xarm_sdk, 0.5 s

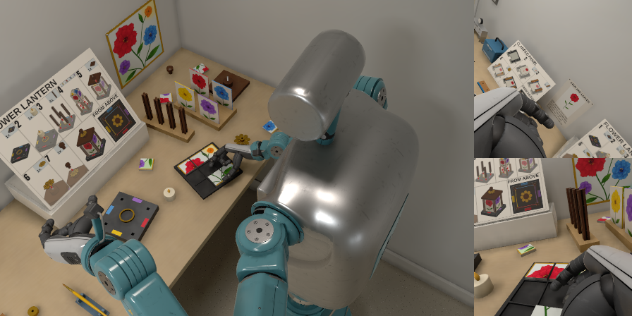R 404 -97 44, 26 75 -60, 95 -32 0, 39, tips 15 10 124, 15 84 126, 7 43 74. L 352 416 559, 68 -65 -34, -56 -76 33, 52, tips 15 -1 124, 15 -92 125, 6 -44 74. Base. Camera -139 600 1279, 34 -50 -80, -84 -54 -2
right.set_servo_cartesian([403.6, -97.1, 43.7, 179.7, -52.8, 71.6])
right.set_gripper_position(342)
right.move_thumb(15.0, 10.0, 124.4)
right.move_index(14.7, 83.7, 125.7)
right.move_middle(6.6, 43.4, 74.2)
left.set_servo_cartesian([351.7, 416.5, 558.9, 136.3, -61.5, 3.6])
left.set_gripper_position(458)
left.move_thumb(15.5, -0.9, 124.4)
left.move_index(15.4, -91.5, 125.2)
left.move_middle(6.2, -43.8, 74.4)
base.move(0.0, 0.0, 0.0)

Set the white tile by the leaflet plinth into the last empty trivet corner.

right.set_servo_cartesian([412.9, -142.7, 79.9, 179.7, -52.7, 69.1])
right.set_gripper_position(344)
right.move_thumb(15.2, 9.6, 124.4)
right.move_index(14.7, 84.1, 125.7)
right.move_middle(6.6, 43.4, 74.3)
left.set_servo_cartesian([426.6, 354.3, 479.1, 146.4, -60.3, -9.2])
left.set_gripper_position(299)
left.move_thumb(15.5, -10.5, 124.3)
left.move_index(15.4, -83.2, 125.2)
left.move_middle(6.2, -42.8, 74.3)
base.move(0.1, 0.0, 0.0)
